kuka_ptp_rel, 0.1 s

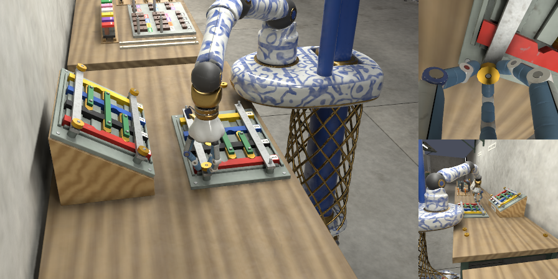R joints -45 67 29 52 -29 68 -103, 405 524 56, 0 0 -100, -99 14 0, 23, tips 0 -21 147, 18 10 146, -16 9 146. Torso joints 586. Base. Camera 597 1616 784, -15 -85 -51, -98 18 0

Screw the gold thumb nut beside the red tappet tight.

PTP_REL {A1 -0.87, A2 -0.43, A3 -2.24, A4 0.06, A5 2.20, A6 -0.39, A7 11.96}
GRIP(8.5)
SET_thumb({thumb_x 0.0, thumb_y 2.6, thumb_z -1.9})
SET_index({index_x -1.8, index_y -1.2, index_z -1.2})
SET_middle({middle_x 1.8, middle_y -0.7, middle_z -1.6})
